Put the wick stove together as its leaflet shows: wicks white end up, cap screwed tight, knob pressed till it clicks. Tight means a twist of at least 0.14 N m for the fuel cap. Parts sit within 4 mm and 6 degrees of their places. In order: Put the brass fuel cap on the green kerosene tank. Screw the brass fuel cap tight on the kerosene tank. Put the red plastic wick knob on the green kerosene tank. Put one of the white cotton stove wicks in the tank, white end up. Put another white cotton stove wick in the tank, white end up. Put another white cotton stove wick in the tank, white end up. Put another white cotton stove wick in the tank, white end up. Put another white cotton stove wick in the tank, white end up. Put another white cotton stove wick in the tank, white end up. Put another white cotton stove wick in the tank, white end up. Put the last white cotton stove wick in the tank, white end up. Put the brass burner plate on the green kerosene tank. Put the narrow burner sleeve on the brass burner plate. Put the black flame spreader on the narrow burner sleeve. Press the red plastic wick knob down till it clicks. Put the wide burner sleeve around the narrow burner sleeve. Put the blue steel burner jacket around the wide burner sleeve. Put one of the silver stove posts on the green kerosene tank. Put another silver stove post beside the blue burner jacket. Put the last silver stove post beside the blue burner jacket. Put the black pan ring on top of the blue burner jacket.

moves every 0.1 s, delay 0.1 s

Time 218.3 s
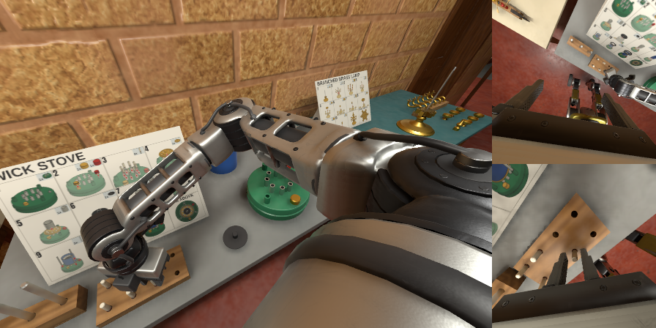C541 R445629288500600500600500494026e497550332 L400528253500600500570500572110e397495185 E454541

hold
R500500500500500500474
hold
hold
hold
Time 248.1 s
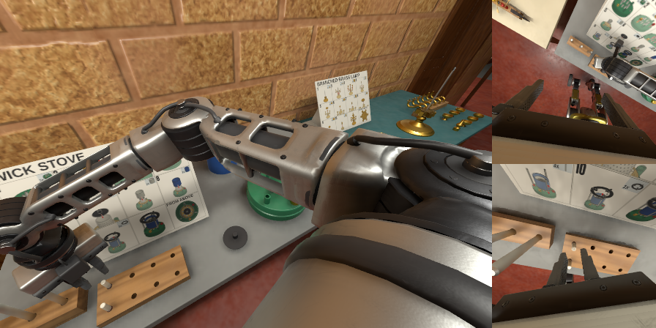C541 R417620286500600500557500582026e479544318 L400528253500600500570500572110e397494184 E454541

R500515500
R499517500
R500518499
R500516500
R500511501
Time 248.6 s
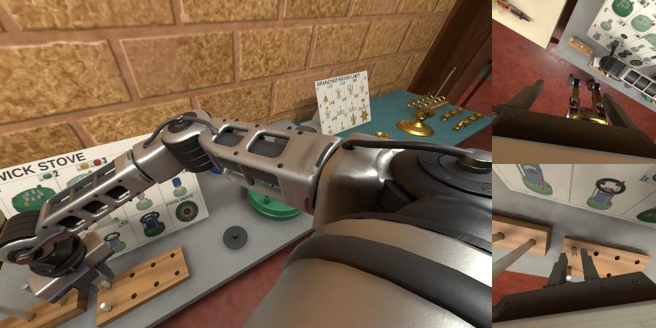C541 R417629286500600500557500582026e478549316 L400528253500600500570500572110e397494184 E454541

R500505500
hold
hold
R500500500500500500474
hold
hold
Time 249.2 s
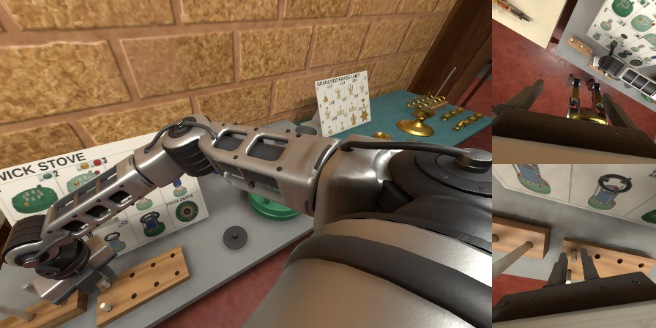C541 R417630286500600500557500582009e478550315 L400528253500600500570500572110e397494184 E454541

hold
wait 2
R500487500
R503474502
R515470511
R528475521
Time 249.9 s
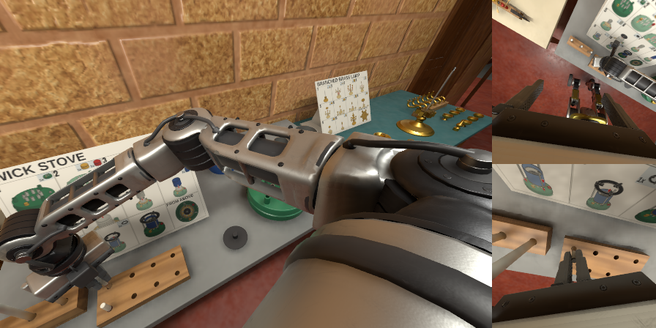C541 R418624287500600500557500582009e479547317 L400528253500600500570500572110e397494184 E454541

R537482528
R542489531
R544492532
R545493533e544487527
R545494533
